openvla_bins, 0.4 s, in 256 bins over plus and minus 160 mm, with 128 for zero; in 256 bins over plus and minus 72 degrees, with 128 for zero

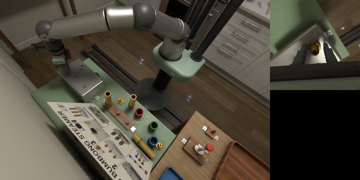R -359 -116 713, -11 48 87, -26 -86 45, 42. Camera 713, 11 -48 -87

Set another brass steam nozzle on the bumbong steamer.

141 112 87 129 125 123 97
